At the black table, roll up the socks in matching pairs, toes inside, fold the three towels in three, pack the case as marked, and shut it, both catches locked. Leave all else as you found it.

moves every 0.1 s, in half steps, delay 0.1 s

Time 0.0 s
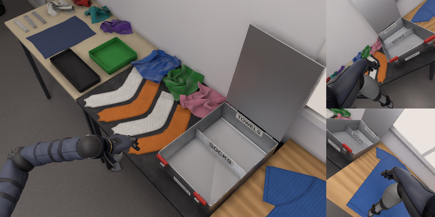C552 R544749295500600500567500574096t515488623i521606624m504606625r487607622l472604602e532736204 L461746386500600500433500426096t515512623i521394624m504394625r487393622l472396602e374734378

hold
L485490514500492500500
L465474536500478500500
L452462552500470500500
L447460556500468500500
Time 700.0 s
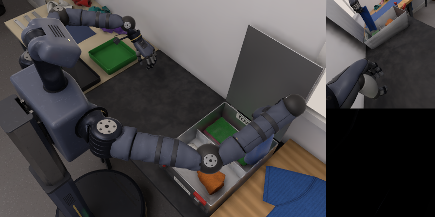C552 R588740409517597485442522578002t519544622i521562625m504559625r487556622l473558609e532712366 L473770531500600500422500562030t515476624i521431625m504431625r488430622l472429610e378709546

hold
hold
hold
hold
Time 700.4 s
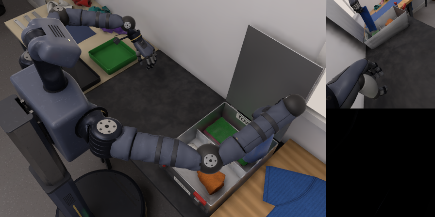C552 R588740409517597485442522578002t519544622i521562625m504559625r487556622l473558609e532712366 L473770531500600500422500562030t515476624i521431625m504431625r488430622l472429610e378709546

hold
hold
hold
hold
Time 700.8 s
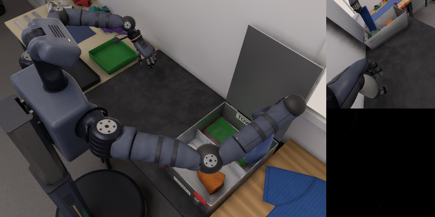C552 R588740409517597485442522578002t519544622i521562625m504559625r487556622l473558609e532712366 L473770531500600500422500562030t515476624i521431625m504431625r488430622l472429610e378709546

hold
hold
hold
hold
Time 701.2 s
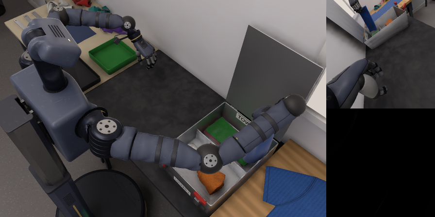C552 R588740409517597485442522578002t519544622i521562625m504559625r487556622l473558609e532712366 L473770531500600500422500562030t515476624i521431625m504431625r488430622l472429610e378709546

hold
hold
hold
hold
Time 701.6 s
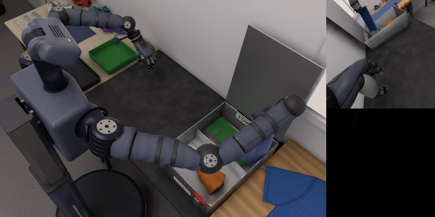C552 R588740409517597485442522578002t519544622i521562625m504559625r487556622l473558609e532712366 L473770531500600500422500562030t515476624i521431625m504431625r488430622l472429610e378709546

hold
hold
hold
hold
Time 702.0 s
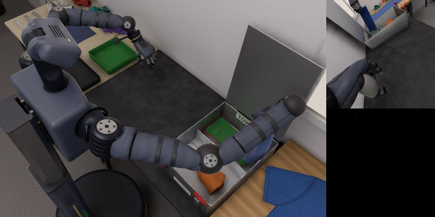C552 R588740409517597485442522578002t519544622i521562625m504559625r487556622l473558609e532712366 L473770531500600500422500562030t515476624i521431625m504431625r488430622l472429610e378709546

R498518506498500503500
R498534510497502505500
R494544520495502504500
R486542527493502503500
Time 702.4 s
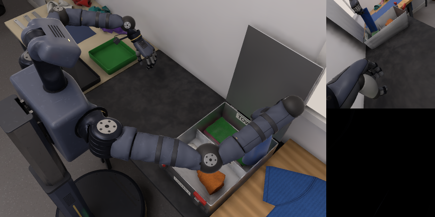C552 R587745411515597483442522578002t519544622i521562625m504559625r487556622l473558609e532714368 L473770531500600500422500562030t515476624i521431625m504431625r488430622l472429610e378709546

R478532536493502500500
R474522541e497512498
R472518544497500498500
R472518544495502497500
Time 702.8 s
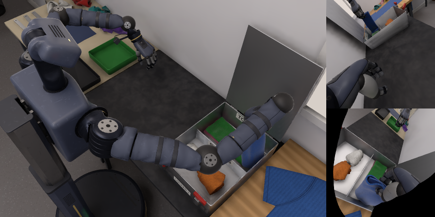C552 R583752418515597479443526578002t519544622i521562625m504559625r487556622l473558609e531718368 L473770531500600500422500562030t515476624i521431625m504431625r488430622l472429610e378709546

R472520544
R473522542497502498500
R473528542
R472534544502502501500
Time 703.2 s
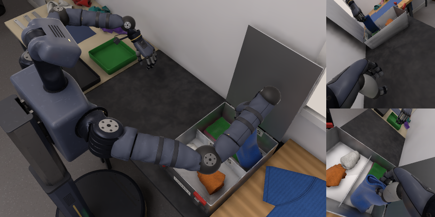C552 R577756428517596476444529578002t519544622i521562625m504559625r487556622l473558609e531721370 L473770531500600500422500562030t515476624i521431625m504431625r488430622l472429610e378709546

R471540545
R472540544503502502500
R475544539508504503500
R479548534511504505500
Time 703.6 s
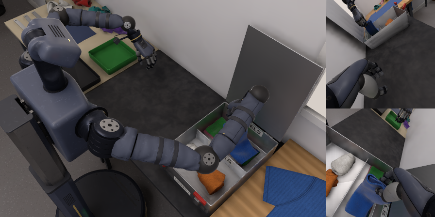C552 R571765437515596478445527579002t519544622i521562625m504559625r487556622l473558609e530726372 L473770531500600500422500562030t515476624i521431625m504431625r488430622l472429610e378709546

R481550531511504508500
R484546530511504508500
R491528520
hold
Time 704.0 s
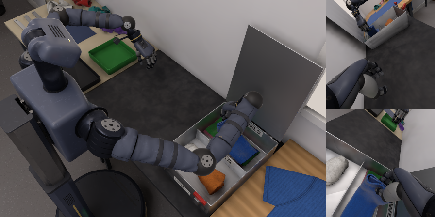C552 R567775444509598485446518582002t519544622i521562625m504559625r487556622l473558609e529732374 L473770531500600500422500562030t515476624i521431625m504431625r488430622l472429610e378709546

hold
hold
hold
hold
R495516507503502502500
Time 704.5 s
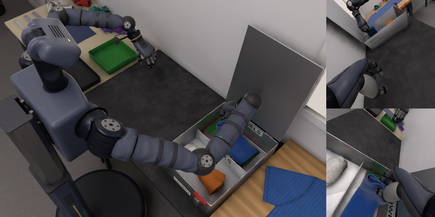C552 R567775444510598485446518582002t519544622i521562625m504559625r487556622l473558609e528732374 L473770531500600500422500562030t515476624i521431625m504431625r488430622l472429610e378709546

R492532511507502505500
R491540513508502506500
R493538514509502504500
R491538513509502504500
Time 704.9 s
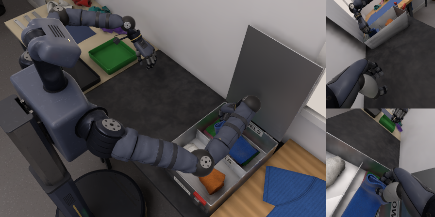C552 R565780446507599489447513584002t519544622i521562625m504560625r487556622l473558609e527735374 L473770531500600500422500562030t515476624i521431625m504431625r488430622l472429610e378709546

R491536513508502506500
R493530510507502505500
R495526507506502502500
R497522505506500502500
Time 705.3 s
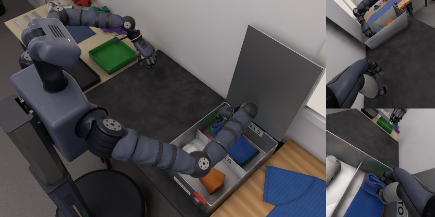C552 R564788449503600494448506585002t519544622i521562625m504560625r487556622l473558609e526739375 L473770531500600500422500562030t515476624i521431625m504431625r488430622l472429610e378709546

R497522505505500503500
R498522506505502503500
R498522503505502503500
R499512502
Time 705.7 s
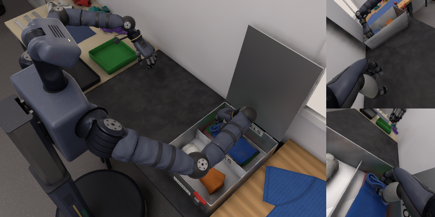C552 R563793450501600498449502586002t519544622i521563625m504560625r487556622l473558609e524742376 L473770531500600500422500562030t515476624i521431625m504431625r488430622l472429610e378709546

hold
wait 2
Rt500520490i499485495m501493497r500501500
Rt498506497i500492498m500499499r500505500l500504500
Rt497489501i500501500m500505500r500508500l500508500
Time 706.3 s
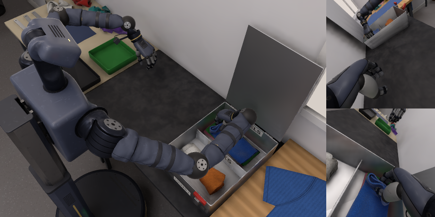C552 R563795451500600500449500586002t519544622i521563625m504560625r487556622l473558609e524743376 L473770531500600500422500562030t515476624i521431625m504431625r488430622l472429610e378709546

Rt496484502i500503500m500506500r500508500l500508500
Rt496484502i500504500m500506500r500506500l500507500
Rm500503500
Rt499497500i500501500
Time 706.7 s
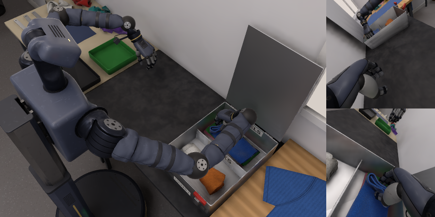C552 R563794451500600500449500586022t515529624i521565625m504566625r487565622l473567609e524743376 L473770531500600500422500562030t515476624i521431625m504431625r488430622l472429610e378709546

Rt500501500m500499500
hold
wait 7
R499490502502500501500
R499478502503500502500e503488492
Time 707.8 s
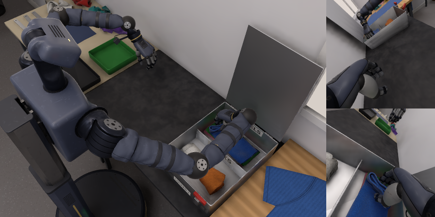C552 R563794451500600500449500586024t515527624i521567625m504566625r487567622l473569609e524743376 L473770531500600500422500562030t515476624i521431625m504431625r488430622l472429610e378709546

R500472500
R498474499502500501500
R498474499503500502500
R500472500
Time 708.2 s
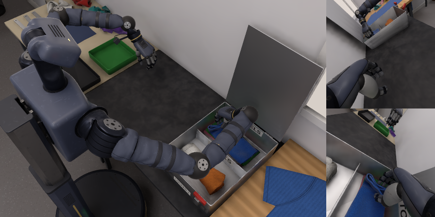C552 R562789451499600501449498586024t515527624i521567625m504566625r487567622l473569609e525741375 L473770531500600500422500562030t515476624i521431625m504431625r488430622l472429610e378709546

R498462499503502502500
R495450497
R493444495503502500500
R491442496503504500500
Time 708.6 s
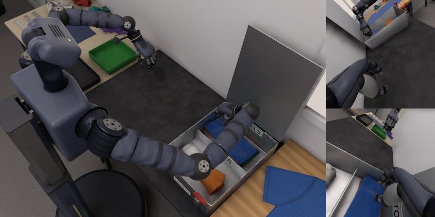C552 R562780451498600504450496586024t515527624i521567625m504566625r487567622l473569609e526738373 L473770531500600500422500562030t515476624i521431625m504431625r488430622l472429610e378709546

R482446490500506500500
R474448482497510500500
R469450478496512499500
R469450478496512499500
